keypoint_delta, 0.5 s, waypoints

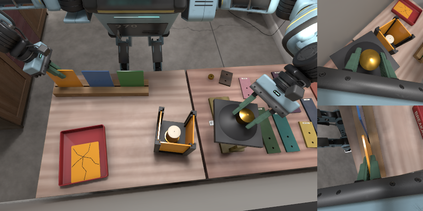R -349 593 393, 43 90 0, 4 -2 -100, 4. L 271 462 175, -54 75 -39, -60 -1 80, 42. Base. Camera 1474, 5 91 41, 100 -5 0

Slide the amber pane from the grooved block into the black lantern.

R508417498501501495501501504 L500499500506500493494500509
